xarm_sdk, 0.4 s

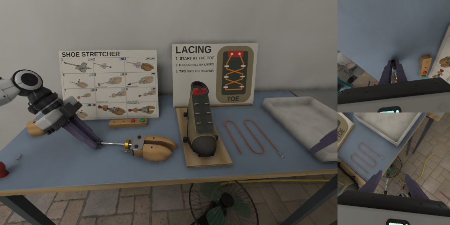R 387 -352 145, 33 -11 -94, -78 -59 -20, 84. L 515 301 26, 0 -50 -86, 100 0 0, 15. Base. Head 4 36. Camera 157 7 427, 81 6 -58, 8 -100 0
right.set_servo_cartesian([386.8, -351.8, 144.7, -167.8, -16.0, -56.3])
right.set_gripper_position(556)
left.set_servo_cartesian([514.8, 301.1, 25.9, 179.8, 30.1, 89.8])
left.set_gripper_position(98)
base.move(0.0, 0.0, 0.0)
head.move(4.3, 35.5)

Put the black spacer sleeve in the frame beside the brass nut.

right.set_servo_cartesian([386.9, -352.0, 144.5, -167.8, -16.0, -56.3])
left.set_servo_cartesian([515.2, 246.2, 25.7, 179.8, 30.0, 89.7])
left.set_gripper_position(0)
base.move(0.0, -0.1, 0.0)
